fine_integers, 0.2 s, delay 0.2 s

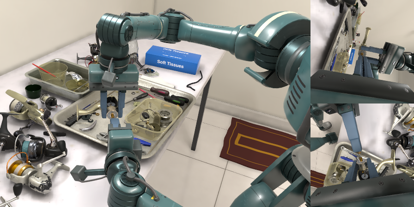R 436 -306 123, 0 0 -100, 99 -17 0, 28. L 444 -255 120, -18 -98 0, 0 0 100, 2. Camera 620 299 530, -38 -77 -51, -92 39 10
43640,-30614,12333,24039,20212,20,2806,44399,-25524,12028,15674,-1454,-1432,241

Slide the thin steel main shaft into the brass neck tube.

43606,-30605,12341,24028,20217,6,41,44330,-26176,12029,15675,-1437,-1426,40
